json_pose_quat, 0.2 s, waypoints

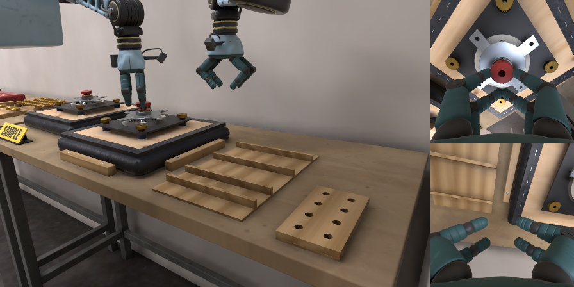R 464 -216 149, 0 0 -100, -18 98 0, 38, tips 19 -27 112, 19 27 111, -19 27 111, -19 -27 111. L 342 -8 122, 0 0 -100, -69 -73 0, 30, tips 19 23 130, 19 -23 131, -19 -5 125, -19 6 126. Base. Camera -182 -669 255, 76 58 -30, 60 -80 -3
{"right": {"position": [0.464, -0.216, 0.149], "rotation": [0.002, -0.090, 0.996, 0.002], "gripper": 0.038, "thumb": [0.019, -0.027, 0.112], "index": [0.019, 0.027, 0.111], "middle": [-0.019, 0.027, 0.111], "ring": [-0.019, -0.027, 0.111]}, "left": {"position": [0.342, -0.008, 0.122], "rotation": [0.001, -0.929, 0.371, -0.001], "gripper": 0.030, "thumb": [0.019, 0.023, 0.130], "index": [0.019, -0.023, 0.131], "middle": [-0.019, -0.005, 0.125], "ring": [-0.019, 0.006, 0.126]}, "base": [0.000, 0.000, 0.000]}

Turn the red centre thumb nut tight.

{"right": {"thumb": [0.019, -0.027, 0.111], "index": [0.019, 0.028, 0.111], "ring": [-0.019, -0.026, 0.111]}, "left": {"position": [0.352, -0.002, 0.122], "rotation": [0.001, -0.780, 0.626, -0.001], "gripper": 0.015, "thumb": [0.019, 0.001, 0.122], "index": [0.019, 0.009, 0.116], "middle": [-0.019, 0.007, 0.119], "ring": [-0.019, -0.007, 0.119]}}
